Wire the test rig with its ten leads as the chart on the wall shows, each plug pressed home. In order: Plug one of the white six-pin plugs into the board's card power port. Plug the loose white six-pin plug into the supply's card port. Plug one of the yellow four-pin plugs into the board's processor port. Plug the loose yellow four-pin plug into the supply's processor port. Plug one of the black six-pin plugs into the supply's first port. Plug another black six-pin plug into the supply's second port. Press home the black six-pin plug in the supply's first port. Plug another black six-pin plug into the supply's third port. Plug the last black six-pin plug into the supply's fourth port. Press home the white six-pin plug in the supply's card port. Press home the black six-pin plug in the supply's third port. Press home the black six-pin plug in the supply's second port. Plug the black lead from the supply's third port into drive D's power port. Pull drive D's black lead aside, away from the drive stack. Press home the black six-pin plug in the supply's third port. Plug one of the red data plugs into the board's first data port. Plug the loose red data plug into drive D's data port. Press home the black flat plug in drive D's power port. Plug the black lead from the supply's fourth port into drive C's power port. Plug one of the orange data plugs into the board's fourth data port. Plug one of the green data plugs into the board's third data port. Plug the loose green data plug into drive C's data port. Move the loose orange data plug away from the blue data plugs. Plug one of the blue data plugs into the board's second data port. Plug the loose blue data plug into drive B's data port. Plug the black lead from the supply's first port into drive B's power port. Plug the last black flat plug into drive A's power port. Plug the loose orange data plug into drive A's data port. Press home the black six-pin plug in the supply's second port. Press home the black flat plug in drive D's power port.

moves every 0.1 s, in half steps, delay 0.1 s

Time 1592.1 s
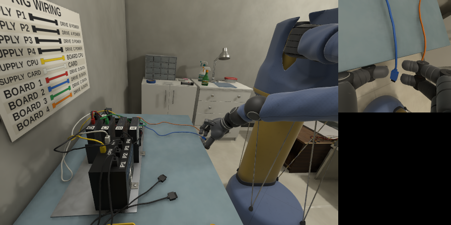C524 R549611429463577552522453586023t500477658i515523660m485523660e643501305

hold
Rt500503500i500495500m500495500
Rt500503500i500495500m500495500
Rt500503500i500495500m500495500
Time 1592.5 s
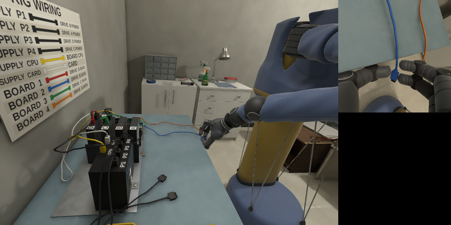C524 R549611429463577552522453585013t500482659i515517660m485517660e643501305

Rt500500499i500495500m500495500
Rt500498500i500495500m500501500
Ri500495500
R499498501t500499500i500495500
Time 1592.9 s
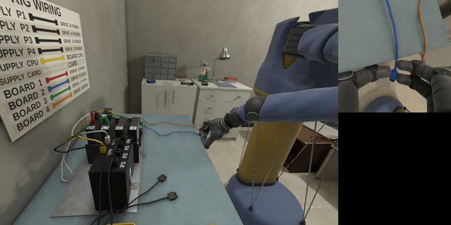C524 R549611429463577552522453585010t500482659i515512660m485515660e643501305

Ri500494500
Ri500494499
Ri500494499
Rt500502499i500498498m500499499
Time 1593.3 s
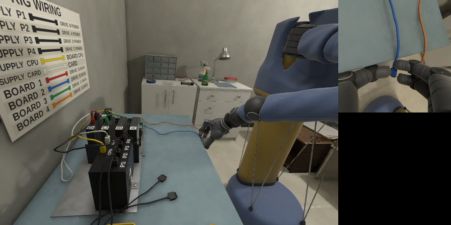C524 R549611429463577552522453585008t500481659i515508661m485516660e643501305

Rt500504499i500497498m500497499
Rm500497499
Rt500503499i500497498
Rt500503499i500496498m500497499
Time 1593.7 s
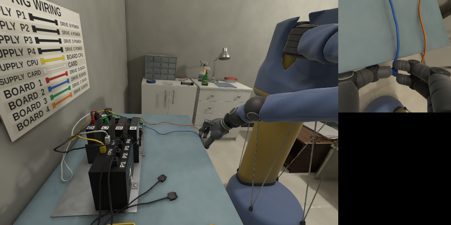C524 R549611429463577552522453585005t500484658i515508661m485514660e643501305

Rt500504498i500495498
hold
Rt500505498i500495498m500496499
Ri500495497m500495498
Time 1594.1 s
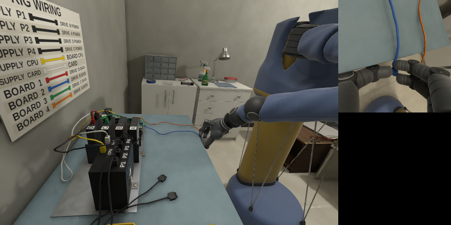C524 R549611429463577552523453585004t500484658i515507660m485514660e643501305

Rt500506497
Ri500494497
R504500501
R507502502
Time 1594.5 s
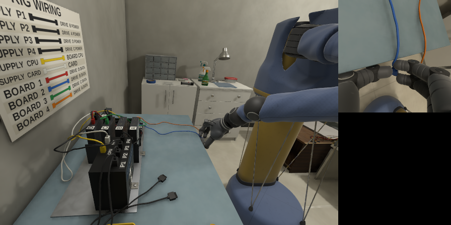C524 R549611429463577552523453585004t500484659i515507660m485514660e643501305

R508502503500500497500
R508502503t500504498i500496498m500496498
R506500503500500500500t500503499i500498499m500497499
hold
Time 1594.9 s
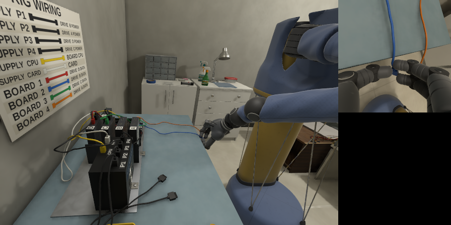C524 R551612429464577552522453585003t500484659i515506660m485514660e643501305

hold
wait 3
R501500501
hold
hold
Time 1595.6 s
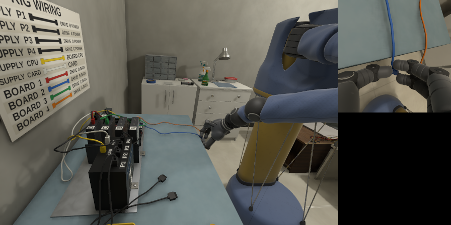C524 R551612429464577552522453585003t500484659i515506660m485514660e644502305

hold
Rt500502498i500499499m500498499
Rt500499499i500506500m500502500
Rt500493500i500514500m500507500
Rt500491501i500515500m500509500
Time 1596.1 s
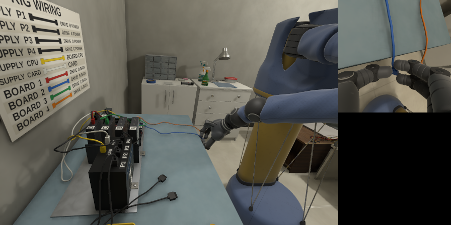C524 R551613429464577552522453585006t500483658i515509660m485515660e644502305

Rt500494500i500511500
Ri500506500
Rm500501500
hold
